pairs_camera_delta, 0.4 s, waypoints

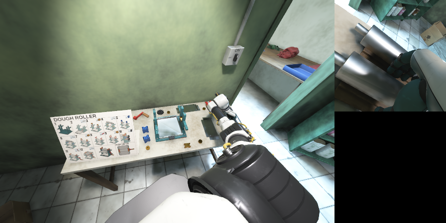R 454 50 882, 1 68 73, 100 -3 2, 62, tips 15 8 124, 21 85 125, 4 85 125, -12 86 122, -28 88 109. Base. Head -34 47. Camera 720, 0 -68 -73

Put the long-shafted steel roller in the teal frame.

position x=+0 y=+0 z=+0 grip=-32 thumb thumb_x=+0 thumb_y=+13 thumb_z=+0 index index_x=+0 index_y=-12 index_z=+0 middle middle_x=+0 middle_y=-12 middle_z=+0 ring ring_x=+0 ring_y=-14 ring_z=+0 little little_x=+0 little_y=-15 little_z=+0 | base forward=+0 left=+0 turn_left=+0.0 | head pan=+0.1 tilt=-0.1
